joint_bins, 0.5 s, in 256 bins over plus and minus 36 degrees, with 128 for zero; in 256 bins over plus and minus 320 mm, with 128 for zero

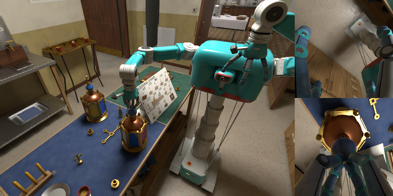R joints 81 57 -67 61 -89 98 3, 568 -382 1112, -4 -2 -100, -95 -31 4, 2, tips 0 -7 123, 8 0 123, 0 8 123, -7 0 123. L joints 114 35 -58 73 -67 116 -17, 414 67 1359, 0 0 -100, 0 -100 0, 126, tips 0 73 123, 73 0 123, 0 -73 123, -73 0 123. Torso joints 538. Base. Camera 1067 16 1645, -69 -41 -60, -51 86 -1

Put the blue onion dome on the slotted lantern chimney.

129 128 128 128 128 129 128 33 128 121 130 137 128 131 128 137 131 119 128 131 128 128 128 128 128 128 128 255 128 128 128 128 128 128 128 128 128 128 128 128 128 128 128 128
